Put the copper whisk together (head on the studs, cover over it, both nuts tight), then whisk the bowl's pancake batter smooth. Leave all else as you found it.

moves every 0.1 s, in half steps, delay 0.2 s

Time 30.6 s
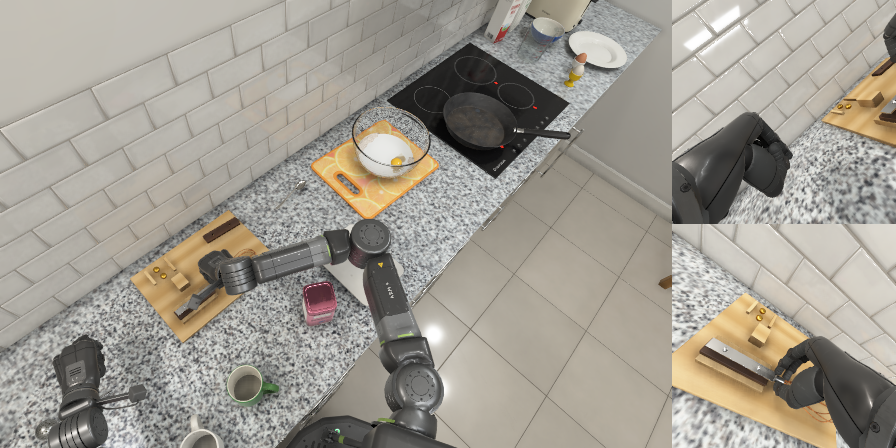C559 R443748352497600498432499573006t515536624i524558625m506557625r490542556l478542551e537702359 L387736305479587546537550422000t521456580i517453624m506456575r490460566l478462560e443712196

R501504496
hold
hold
R501498498t502514495i499494498m500492496
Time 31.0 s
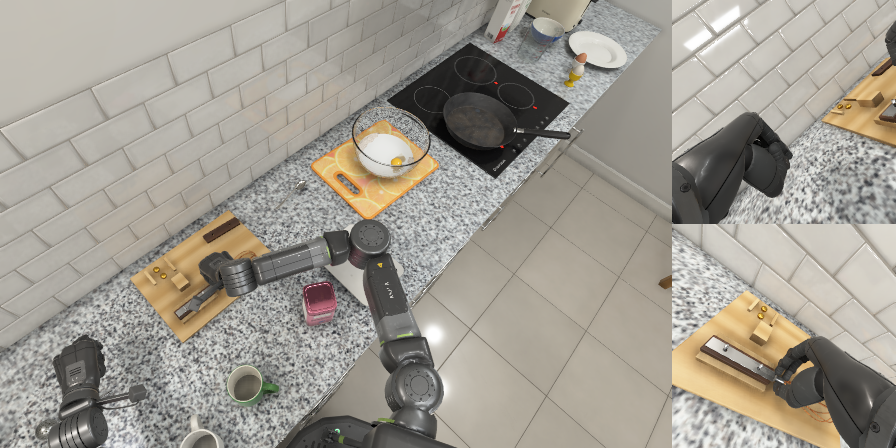C559 R443750352497600499432499573007t515535624i524558625m506557625r490543556l478542551e537702359 L387736305479587546537550422000t521456580i517453624m506456575r490460566l478462560e443712196

Rt501505499i499498499m500497499
Rt500499500i500501500m500501500
R503490497t500499500i500501500
R503460499t500499500i500502500m500502500
R500428506t500498500i500502500m500502500e498472499
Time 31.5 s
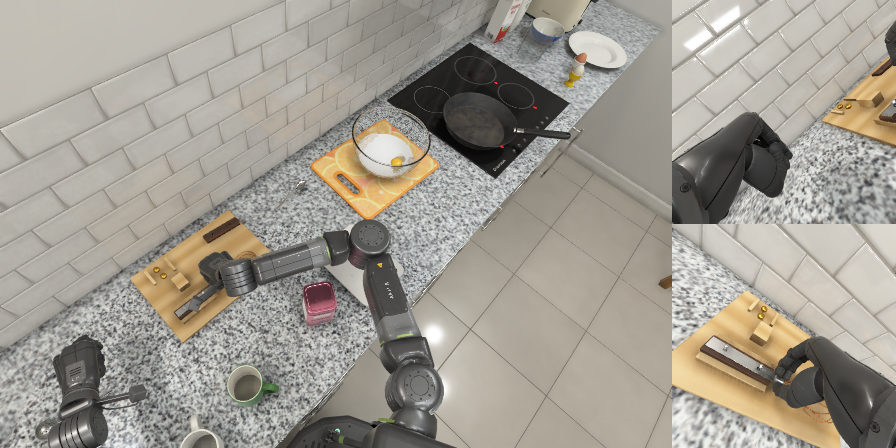C559 R443750352497600498432499573010t515534624i523559625m506558625r490543556l478542551e537702359 L387736305479587546537550422000t521456580i517453624m506456575r490460566l478462560e443712196

R499420531501500498500t500495500i500506500m500507500r500499502l500499501
R498436558501502498500t500489500i500511500m500512500r500498506l501498505
R497458581501502498500t500489500i500511500m500512500r500499504l500499503
R496472587501504498500m500508500r500500503l501498505
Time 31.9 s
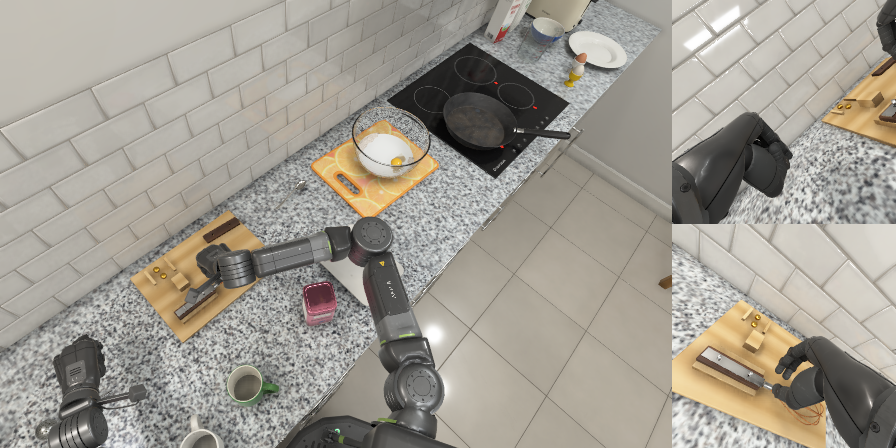C559 R442738356498600499432499573018t515530624i523563625m506563625r490542557l478542552e537698359 L387736305479586546537550422000t521456580i517453624m506456575r490460566l478462560e443712196

R498484560r500499505
R499492523r500499505
Ri500501500r500499503l500500502
Rr500500502
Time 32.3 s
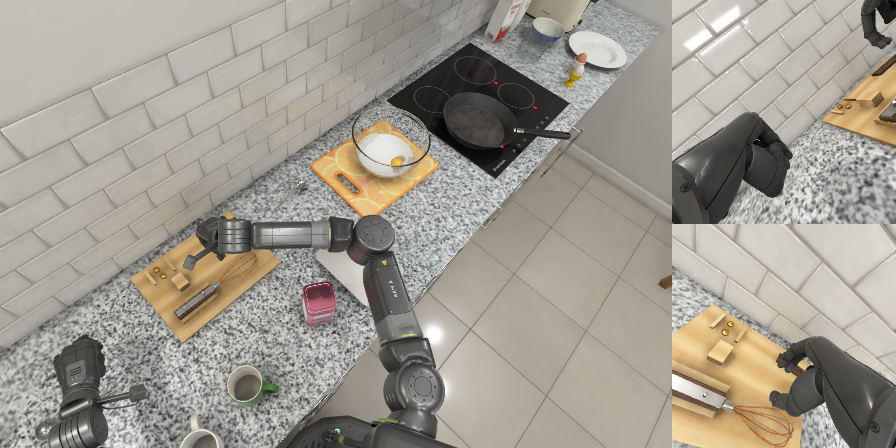C559 R442734370499600498433501575037t515521624i524573625m506573625r490540563l479539558e537697359 L387736306479587545537550422000t521456580i517453624m506456575r490460566l478462560e443712196

hold
Rt500499500i500502501
Rt500492501i499510502m499492497
Rt500481501i496520501m498478480
